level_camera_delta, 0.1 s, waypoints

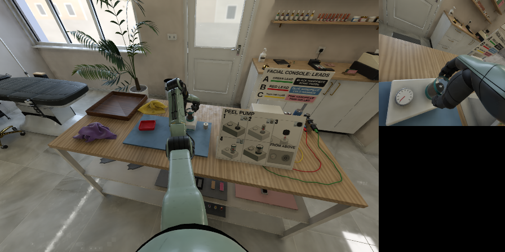R 4 544 763, -1 100 1, 75 0 66, 62, tips 20 15 149, 31 96 150, 8 97 150, -13 49 79. Camera 691, 0 66 75, 100 0 0

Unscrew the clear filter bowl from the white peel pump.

R500499499499522500501t500500500i500500500m500500500r500500500
